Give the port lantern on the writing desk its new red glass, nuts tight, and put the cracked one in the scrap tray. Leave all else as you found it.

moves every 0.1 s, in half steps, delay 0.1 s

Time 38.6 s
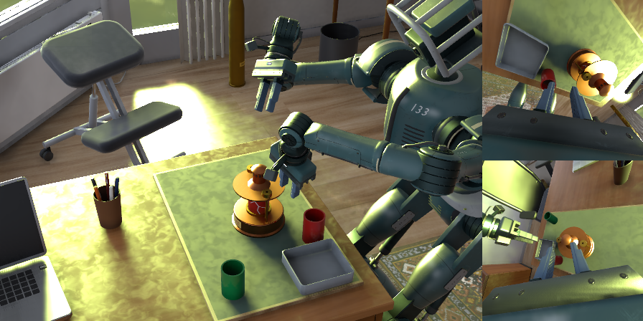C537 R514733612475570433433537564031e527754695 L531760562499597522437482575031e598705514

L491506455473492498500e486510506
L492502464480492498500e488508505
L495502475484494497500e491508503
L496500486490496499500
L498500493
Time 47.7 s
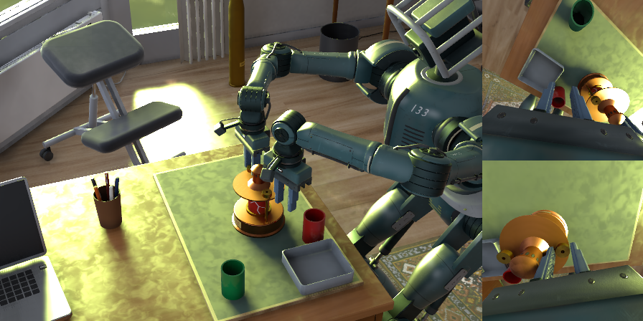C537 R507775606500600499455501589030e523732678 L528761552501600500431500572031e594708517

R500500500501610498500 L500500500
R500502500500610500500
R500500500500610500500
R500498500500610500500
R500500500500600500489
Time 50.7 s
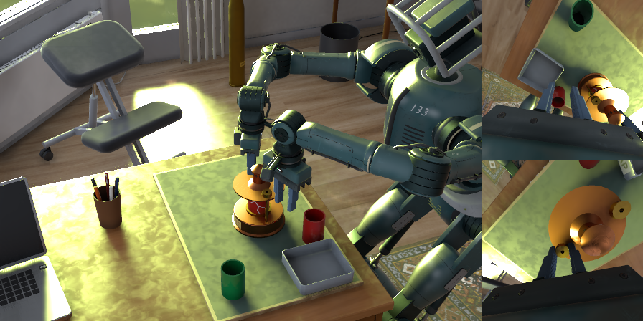C537 R506775606500600499502499400023e523733678 L528761552501600500431500572031e594708517

R502498501500390500500
R502498501500390500500
R502498501500398500500
R500498500500436500500
hold
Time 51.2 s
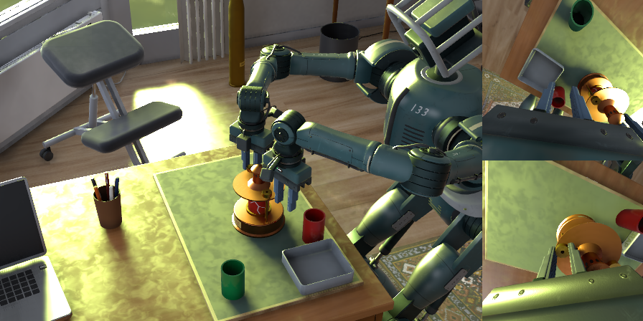C537 R506775606501600499587499450023e523734678 L528761552501600500431500572031e594708517

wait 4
R502498501
hold
hold
R502498501500502500510
R502498501500512500507
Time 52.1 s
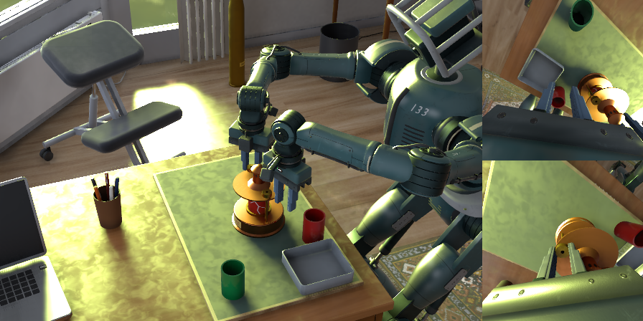C537 R507775606501600499591499458024e523734678 L528761552501600500431500572031e594708517

R500498500500550500500
R500500500500590500500
R500500500500608500500
R500500500500608500500
R500500500500608500500
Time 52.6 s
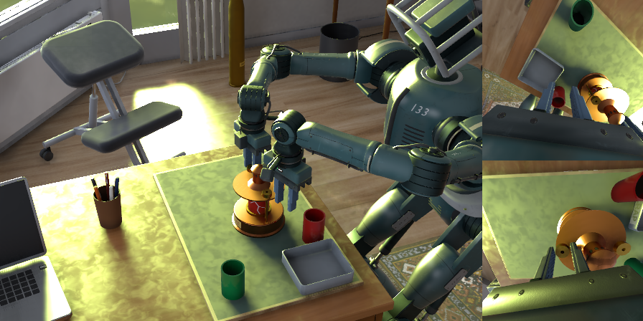C537 R507775606500600499544499410030e523734678 L528761552501600500431500572031e594708517

R500500500500610500500e501494504
R500500500500610500500
R500500500500610500500
R500502500501610498500
R500500500500610500500
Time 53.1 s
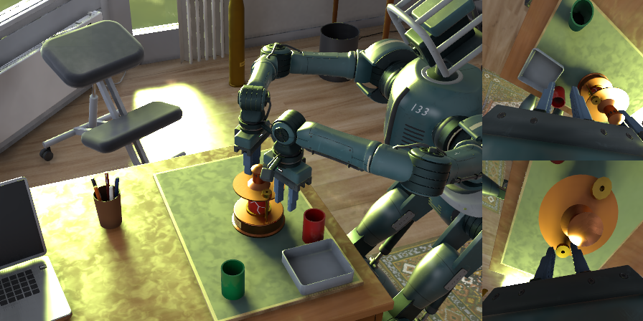C537 R507775606500600499445499417030e523733678 L528761552501600500431500572031e594708516

R500500500500608500500
R500500500500608500500
R500500500500610500500
R500500500500608500500
R500500500500608500500e501490502
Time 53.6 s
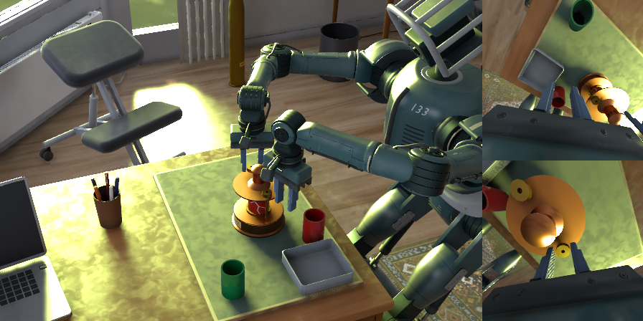C537 R507775606500600499400500506030e523733678 L528761552501600500431500572031e594708516

R500500500500610500500
R500498500500610500500
R500498500500610500500
R500500500500610500500
R500500500500610500500
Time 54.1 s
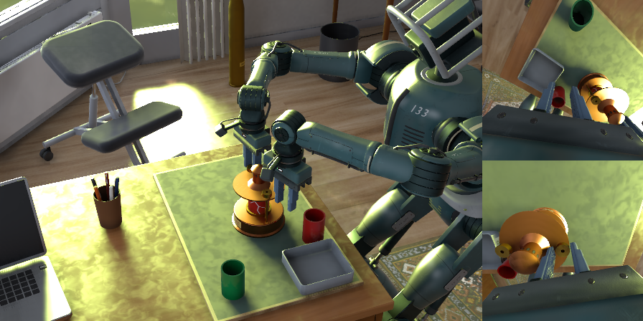C537 R507775606501600499455501589030e523731678 L528761552501600500431500572031e594708517

R500500500500610500500
R500500500500610500500
R500500500501610498500
R500500500501608498500
R500502500500610500500
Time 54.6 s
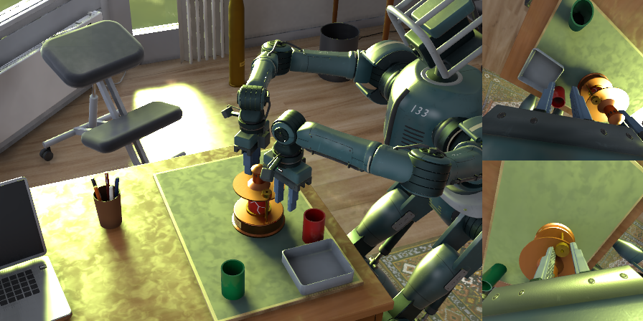C537 R507775606501600499555501584030e523731678 L528761552501600500431500572031e594708517

R500502500500602500489
R499500502500560500500
R501500502502508499500
R501500502500452500500
R501500502500410500492
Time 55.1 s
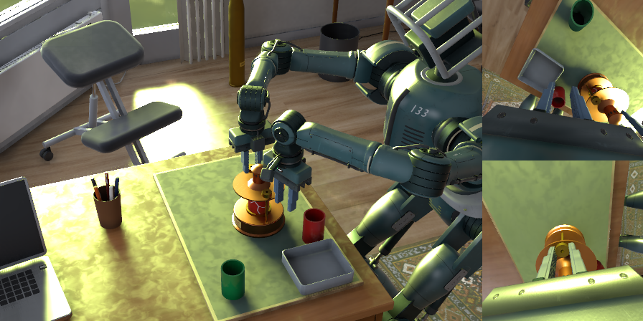C537 R507775605501600498588500547024e523730678 L528761552501600500431500572031e594708517

R499500502500392500500
R499500502502388501500
R500500500500388500500
R500500500500390500500
R500498500499390502500
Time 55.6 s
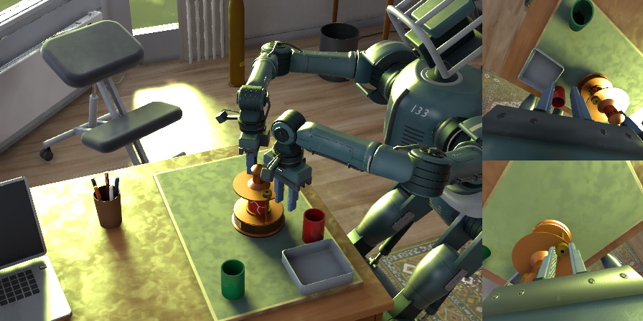C537 R507775606501600499507501600024e523732678 L528761552501600500431500572031e594708517

R500498500499390502500
R500500500500390500500
R500500500500390500500
R500500500500390500500
R501498498498390499500e500494500
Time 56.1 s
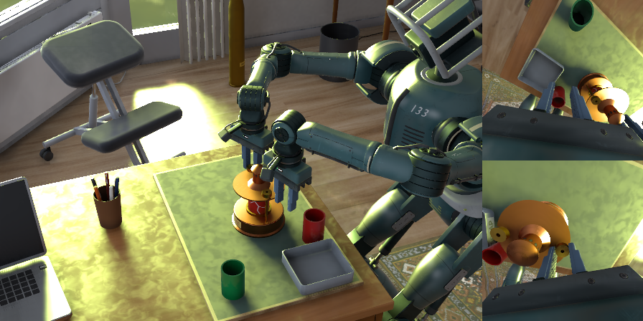C537 R507775606501600499417501556024e523733678 L528761552501600500431500572031e594708517

R501498498498390499500
R501498498498390499500
R501498498499390502500
R502500499499390502500
R502498499498390499500
